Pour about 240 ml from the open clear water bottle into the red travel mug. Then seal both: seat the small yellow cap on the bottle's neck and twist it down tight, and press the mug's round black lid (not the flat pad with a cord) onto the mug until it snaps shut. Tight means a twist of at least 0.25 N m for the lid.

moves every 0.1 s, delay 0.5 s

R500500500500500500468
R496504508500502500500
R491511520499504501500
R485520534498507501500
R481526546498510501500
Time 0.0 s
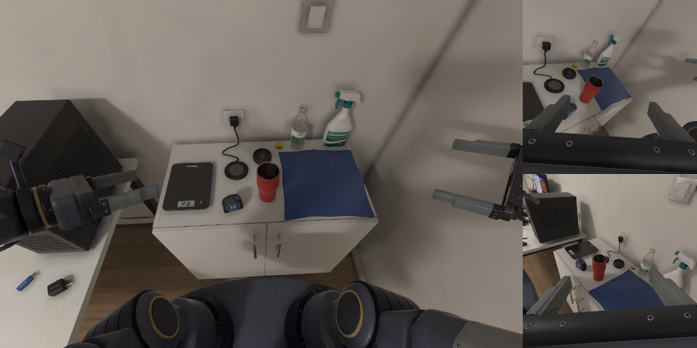C553 R583582315428536560557481580110e569537231 L446588313573538557569458441110e441538217

R479529552498512502500
R478531554498512502500
R479531553498512502500
R478532554498513502500
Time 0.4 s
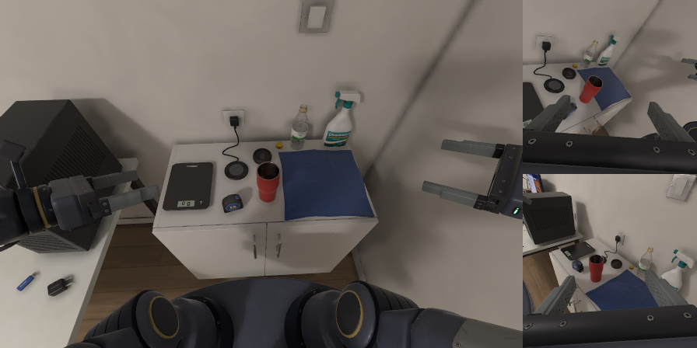C553 R581585321431536562561483578090e569536232 L446588313573538557569458441110e441538217

R479531553498513502500
R478532554498512502500
R478532554498512502500
R478532554498513502500
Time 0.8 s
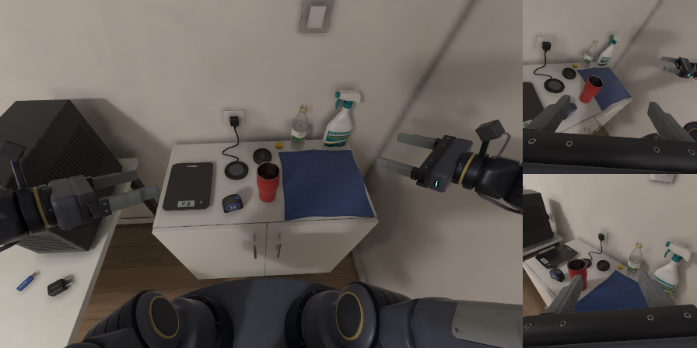C553 R572598343440536572573487567078e573535242 L446588313573538557569458441110e441538217

R479531553499513502500
R479530552499512502500
R480530552499512503500
R480528550499512503500
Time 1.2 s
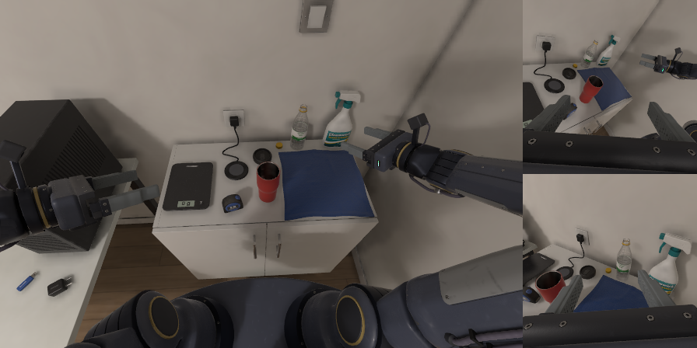C553 R562612367452537580584492554078e577535262 L446588313573538557569458441110e441538217

R484524541500510502500
R488517530500508501500
R493509517
R497502507501502500500
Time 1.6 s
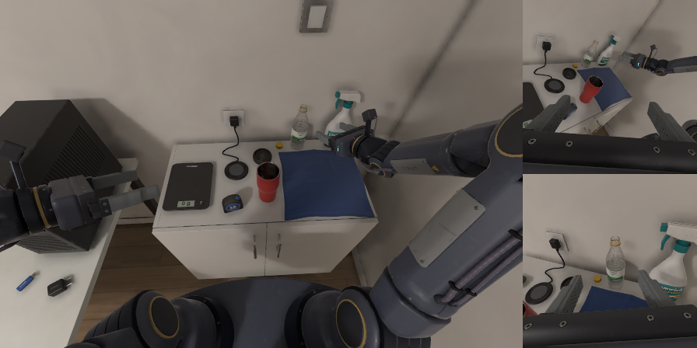C553 R553626390466538586592497538078e575540289 L446588313573538557569458441110e441538217

hold
hold
R500499499
hold
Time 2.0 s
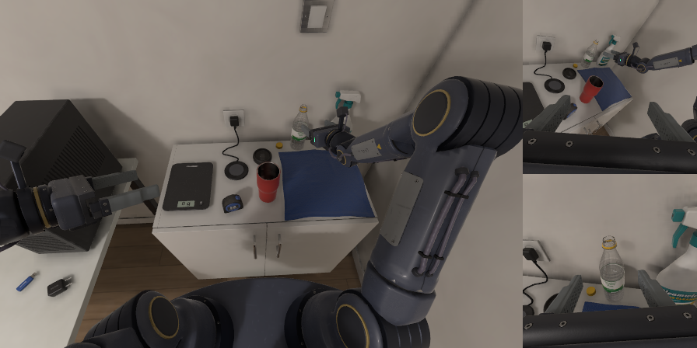C553 R547635406476538589597500526078e565549308 L446588313573538557569458441110e441538217

hold
R500498498
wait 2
R500501500
R500510505
R498520512
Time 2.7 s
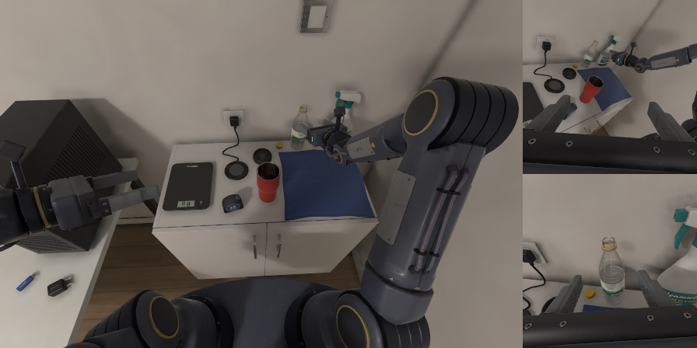C553 R547636407477537590597500525078e563550310 L446588313573538557569457441110e441538217

R496531518
R495537521500501500500
R495541522
R494537522
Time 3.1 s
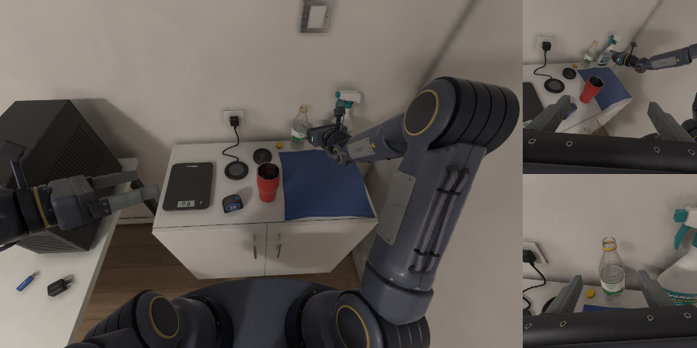C553 R547636407477537590597500525078e563550310 L446588313573538557569458441110e441538217

R495530520
R495522518
R495516517
R495511517
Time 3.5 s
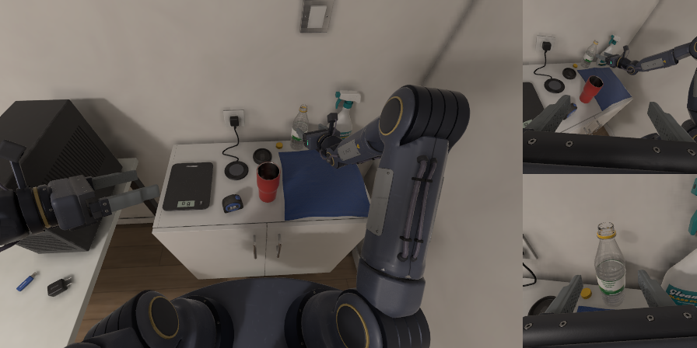C553 R545648415477538590597500524078e560560321 L446588313573538557569458441110e441538217

R495508518
R496506516
R498503509
hold
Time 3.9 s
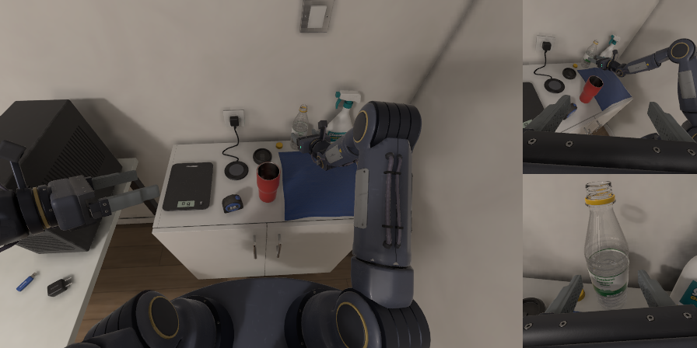C553 R543662424478538590597500524078e557573330 L446588313573538557569458441110e441538216

R500499499
R500499499500500500460
R500499499500500500460
R500499499500500500460
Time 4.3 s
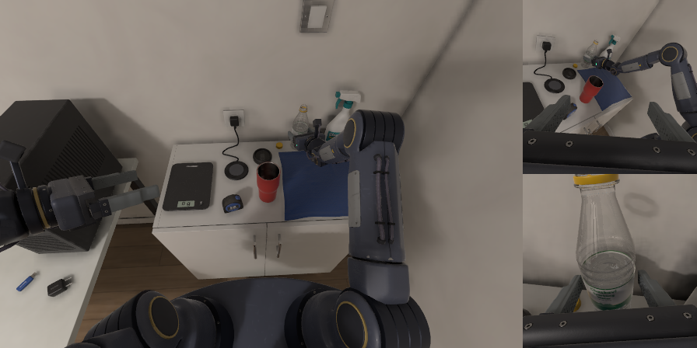C553 R541667432478538590597500524078e555580334 L446588313573538557569458441110e441538216

hold
hold
R500499499500500500460
R500499499500500500490
R500499499500500500490
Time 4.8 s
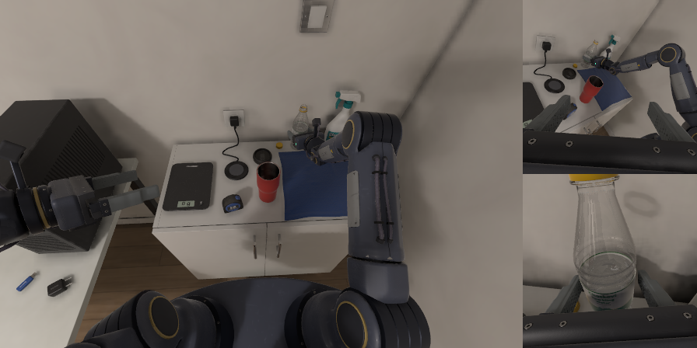C553 R541667433478538590597500524078e555581334 L446588313573538557569458441110e441538216

R500499499500500501490
R500499499500500501490
hold
hold
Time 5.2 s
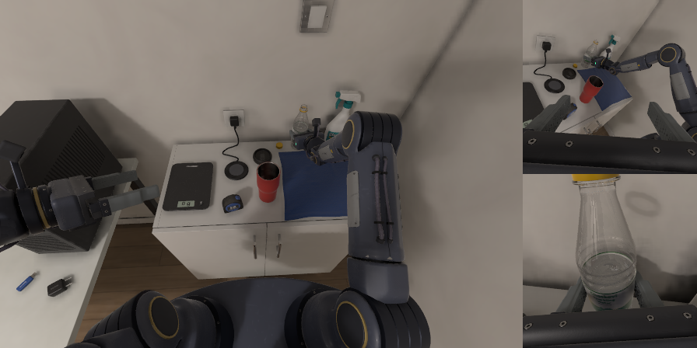C553 R541667433478538590597500524060e555581334 L446588313573538557569458441110e441538217

hold
hold
R500484499e498489495
R499469497500499499500
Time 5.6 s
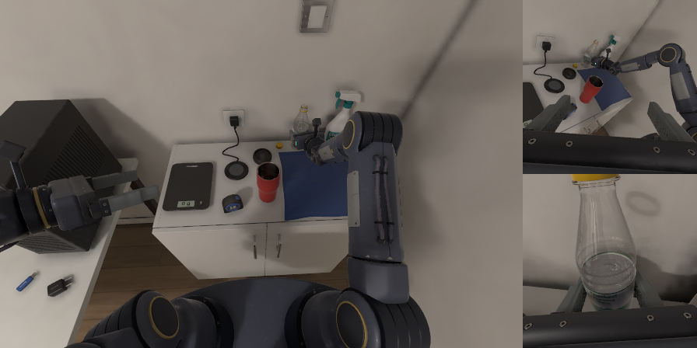C553 R541667433478538590597500524060e555581334 L446588313573538557569458441110e441538217

R496458490502494496500
R493459481504489493500
R488469471506485490500
R484483464507481488500
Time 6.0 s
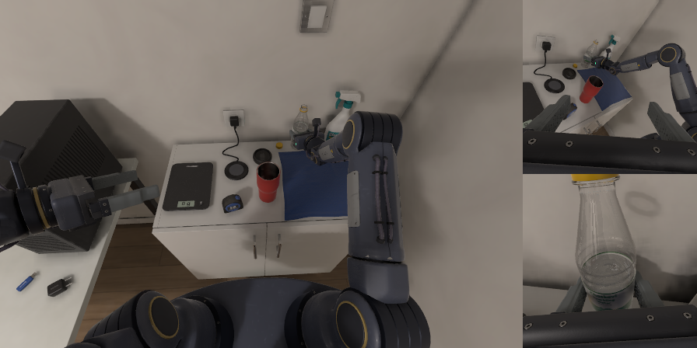C553 R541667432478538590597500524060e555581334 L446588313573538557569457441110e441538216

R483494461508479487500
R483496461509479487500
R483496460509479488500
R484497460510479488500
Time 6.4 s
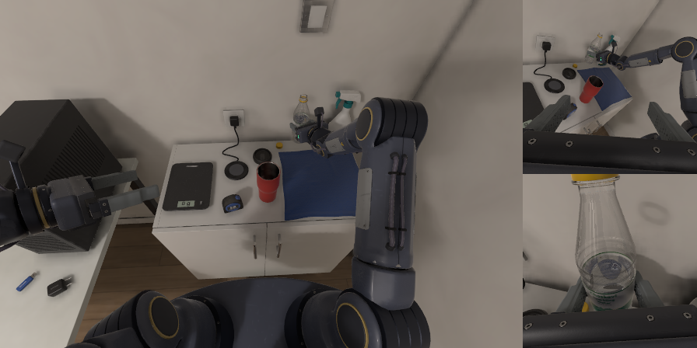C553 R538650427471537588593492535060e557569328 L446588313573538557569458441110e441538216

R485498463513481488500
R487500468515483487500
R491503479517489486500
R496505490520494485500
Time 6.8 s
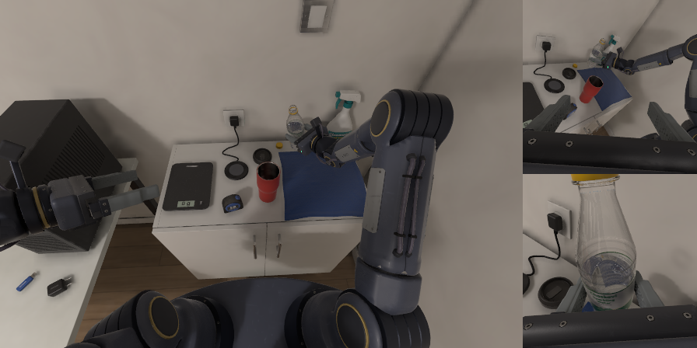C553 R531648410452535581576470558060e559561322 L446588313573538557568457441110e441538216

R499505497521498485500
R501502500521500486500e485511511
R502498501521500485500
R502495502521500485500
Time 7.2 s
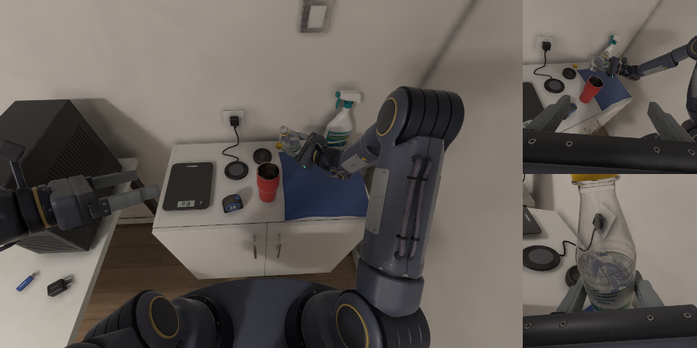C553 R525648396439531573551446567060e560559320 L446588313573538557569458441110e441538217

R502493502519500487500
R502492502516500489500
R501494501509500494500
hold
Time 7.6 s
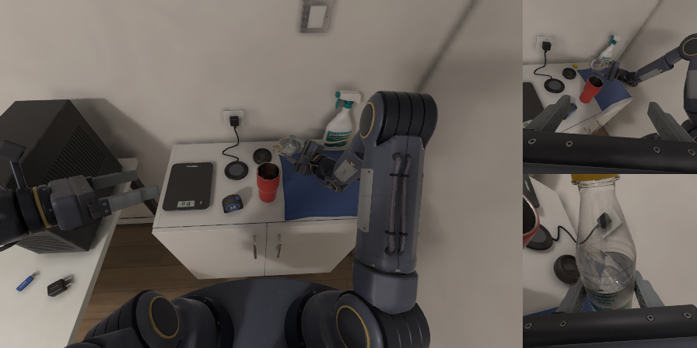C553 R524650395443521579533418546060e555563324 L446588313573538557569458441110e441538217

R501498499
hold
R501497499501500499500
R501491500508500495500
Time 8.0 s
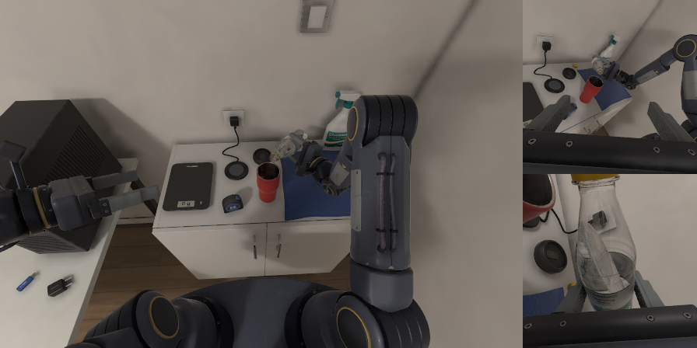C553 R525648397446511583516404523060e551566326 L446588313573538557569457441110e441538217

R501485501514500491500
R501484500515500490500
R500485499512500492500
R500490499507500496500
